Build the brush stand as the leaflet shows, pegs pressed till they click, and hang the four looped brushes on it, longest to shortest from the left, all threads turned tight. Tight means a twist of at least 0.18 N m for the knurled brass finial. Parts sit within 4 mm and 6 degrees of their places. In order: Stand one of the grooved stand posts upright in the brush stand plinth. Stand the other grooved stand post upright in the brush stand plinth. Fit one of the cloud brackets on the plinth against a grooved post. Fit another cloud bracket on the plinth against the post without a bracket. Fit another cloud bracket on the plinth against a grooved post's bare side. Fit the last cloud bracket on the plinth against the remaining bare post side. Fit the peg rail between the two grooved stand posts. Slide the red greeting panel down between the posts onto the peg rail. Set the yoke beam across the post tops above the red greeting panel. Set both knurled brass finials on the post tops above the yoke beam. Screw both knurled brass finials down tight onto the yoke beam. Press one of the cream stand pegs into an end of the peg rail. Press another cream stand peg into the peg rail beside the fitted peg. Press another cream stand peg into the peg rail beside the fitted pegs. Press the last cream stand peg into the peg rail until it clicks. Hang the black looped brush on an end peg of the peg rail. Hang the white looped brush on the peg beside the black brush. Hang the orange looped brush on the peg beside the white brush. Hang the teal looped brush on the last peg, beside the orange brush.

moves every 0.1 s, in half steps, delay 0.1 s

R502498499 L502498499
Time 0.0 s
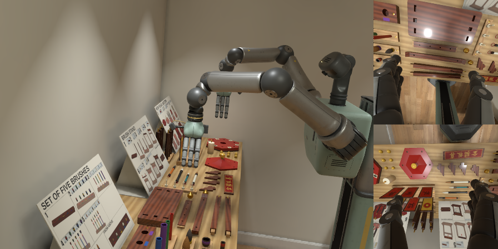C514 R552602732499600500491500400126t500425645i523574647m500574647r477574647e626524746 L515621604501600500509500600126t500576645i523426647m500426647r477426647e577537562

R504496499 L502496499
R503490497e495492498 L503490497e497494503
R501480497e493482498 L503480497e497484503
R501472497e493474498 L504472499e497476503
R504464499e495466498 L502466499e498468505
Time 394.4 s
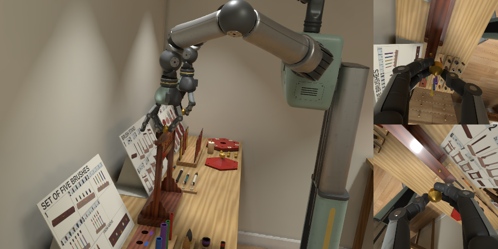C514 R503586646500600499437501578018t500481644i523506646m500516646r477578645e545484702 L489587576500600500600500502016t500518644i523488646m500484646r477422645e536490525

hold
hold
R495504498 L495504508
R485508493 L489512515
R473512491 L484518519
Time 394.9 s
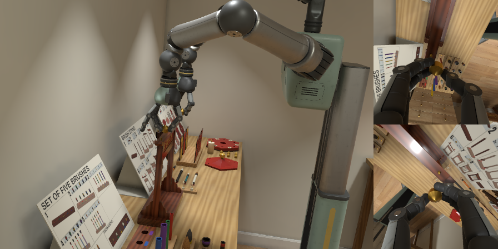C514 R502587645500600499437501578018t500481644i523506646m500516646r477578645e545484702 L488588578500600500600500502016t500518644i523488646m500484646r477422645e535490525

R467514491 L484520519
R469518490 L490518514
R476518492 L500512504
R490514495501500502500 L504506500
R502510499
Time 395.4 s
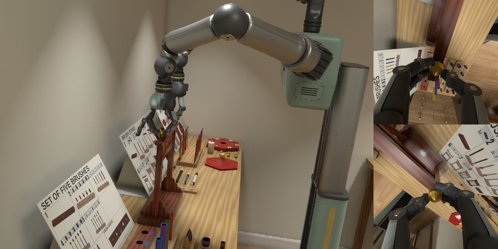C514 R493591643500600499437501578018t500481644i523506646m500516646r477578645e542489695 L485593580501600500600499502016t500518644i523488646m500484646r477422645e532493530

R505504502
hold
Rt500512495i500495498r500499500
hold
R503500501
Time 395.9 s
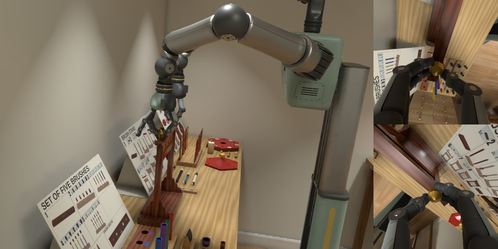C514 R493593643500600500437500578018t500481644i523506646m500516646r477578645e542490694 L485593580500600500600500502016t500518644i523488646m500484646r477422645e532493530

R503502501 L503500501
R503502501 L503502503
R503498503 L503498503
R503496503
L503498501
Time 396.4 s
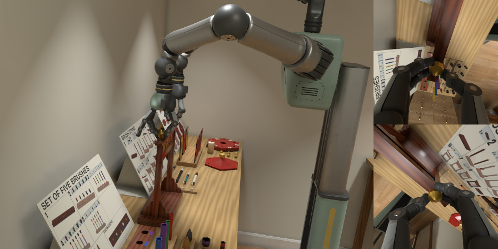C514 R493593643500600500437500578017t500481644i523506646m500516646r477577645e541490694 L485593580500600500600500502016t500518644i523488646m500484646r477422645e532494530

hold
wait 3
R503500503
R503504503
R503506501
R504504500
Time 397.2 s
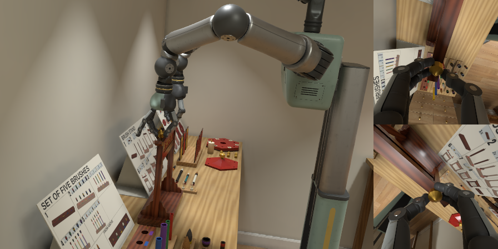C514 R493594643500600500437500578017t500481644i523506646m500516646r477577645e541490694 L485593580500600500600500502016t500518644i523488646m500484646r477422645e532494530

R504504500
R503498503 Lt500490497
hold
hold
hold
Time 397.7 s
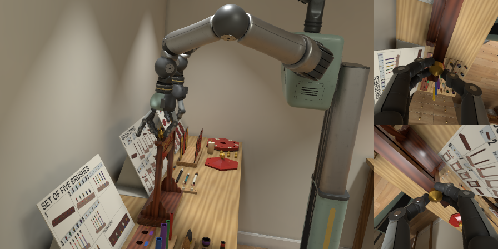C514 R493594643500600500437500578017t500482644i523506646m500516646r477577645e541491694 L485593580500600500600500502016t500518644i523488646m500484646r477422645e532494530

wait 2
L503494501
L503492501
L504492499
L505496496
Rm500487495
